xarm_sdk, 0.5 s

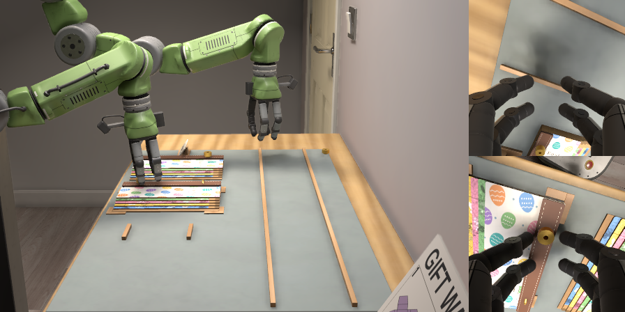R 376 -22 854, 9 5 -100, -45 89 0, 29, tips 19 -22 147, 18 22 147, -18 22 146, -18 -22 147. L 598 252 884, 0 0 -100, 50 -87 0, 30, tips 18 23 147, 18 -23 147, -18 -23 147, -18 23 146. Base. Camera 814 -1230 1289, -19 94 -30, 98 19 -1
right.set_servo_cartesian([375.9, -22.1, 853.6, 179.8, 5.6, -153.2])
right.set_gripper_position(193)
right.move_thumb(18.8, -22.4, 146.8)
right.move_index(18.4, 22.2, 147.2)
right.move_middle(-18.4, 21.7, 146.3)
right.move_ring(-18.4, -21.8, 146.8)
left.set_servo_cartesian([597.9, 252.1, 884.3, -179.9, 0.2, 30.1])
left.set_gripper_position(201)
left.move_thumb(18.4, 22.9, 146.5)
left.move_index(18.4, -22.9, 146.6)
left.move_middle(-18.4, -23.0, 146.5)
left.move_ring(-18.4, 22.8, 146.4)
base.move(0.0, 0.0, 0.0)

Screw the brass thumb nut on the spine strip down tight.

right.set_servo_cartesian([361.1, -13.0, 853.5, 179.8, 5.5, -89.7])
right.set_gripper_position(194)
right.move_thumb(18.8, -22.3, 146.8)
right.move_index(18.4, 23.1, 147.1)
right.move_middle(-18.4, 21.4, 146.3)
right.move_ring(-18.4, -22.1, 146.9)
left.set_servo_cartesian([597.8, 251.8, 884.4, -179.9, 0.3, 30.1])
left.set_gripper_position(202)
left.move_thumb(18.4, 23.2, 146.6)
left.move_index(18.4, -22.8, 146.6)
left.move_middle(-18.4, -23.4, 146.6)
left.move_ring(-18.4, 23.2, 146.5)
base.move(0.0, 0.1, 0.0)
